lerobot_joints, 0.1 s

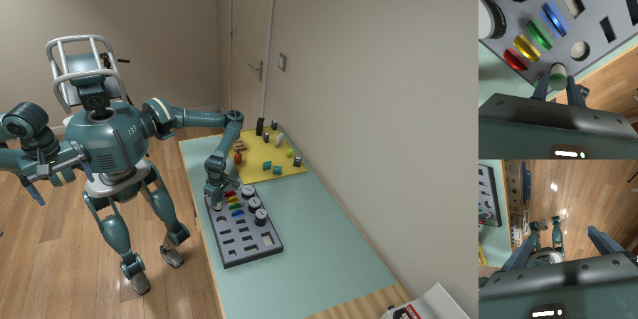R joints 158 40 -120 94 -41 107 -133, 355 -218 455, 0 0 -100, 0 -100 0, 110. L joints 78 57 -82 116 -97 91 71, 407 233 94, 0 0 -100, 22 -97 0, 32. Torso joints 382. Base. Camera 1002 -220 984, -54 52 -66, 68 73 2
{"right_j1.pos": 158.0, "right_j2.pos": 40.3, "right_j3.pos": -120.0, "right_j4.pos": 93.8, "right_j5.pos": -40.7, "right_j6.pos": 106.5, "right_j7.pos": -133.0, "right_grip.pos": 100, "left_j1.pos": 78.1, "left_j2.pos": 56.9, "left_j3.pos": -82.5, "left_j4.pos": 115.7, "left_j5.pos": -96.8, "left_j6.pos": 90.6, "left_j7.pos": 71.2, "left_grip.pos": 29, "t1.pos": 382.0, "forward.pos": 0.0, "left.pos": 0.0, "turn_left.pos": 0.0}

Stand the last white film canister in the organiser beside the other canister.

{"right_j1.pos": 158.0, "right_j2.pos": 40.3, "right_j3.pos": -120.0, "right_j4.pos": 93.8, "right_j5.pos": -40.7, "right_j6.pos": 106.5, "right_j7.pos": -133.0, "right_grip.pos": 100, "left_j1.pos": 78.0, "left_j2.pos": 57.0, "left_j3.pos": -82.5, "left_j4.pos": 115.7, "left_j5.pos": -97.0, "left_j6.pos": 90.5, "left_j7.pos": 71.4, "left_grip.pos": 25, "t1.pos": 382.0, "forward.pos": -0.1, "left.pos": 0.0, "turn_left.pos": 0.0}
